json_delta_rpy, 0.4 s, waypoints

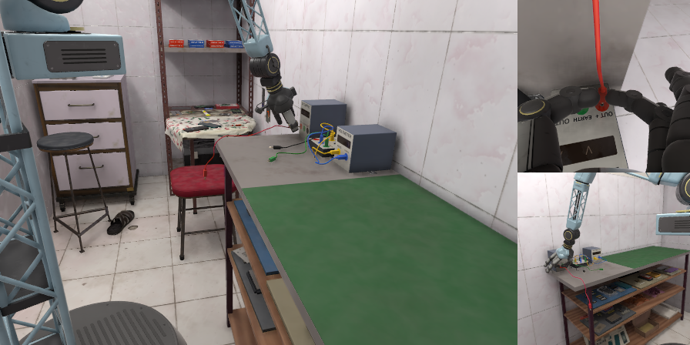R 863 64 892, 51 -4 -86, 40 89 20, 6, tips 0 -17 157, 30 93 176, 0 12 160, -30 94 177. Camera -100 -922 1242, 58 72 -37, 78 -62 2

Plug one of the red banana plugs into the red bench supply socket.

{"arm": {"position": {"x": 7.3, "y": -2.4, "z": 0.7}, "rotation": {"roll": 0.0, "pitch": -0.1, "yaw": 0.1}, "grip": 0.00, "thumb": {"thumb_x": 0.0, "thumb_y": 4.7, "thumb_z": -2.3}, "index": {"index_x": 0.0, "index_y": 0.6, "index_z": 0.0}, "middle": {"middle_x": 0.0, "middle_y": -9.2, "middle_z": -5.2}, "ring": {"ring_x": 0.0, "ring_y": -0.4, "ring_z": 0.2}}}
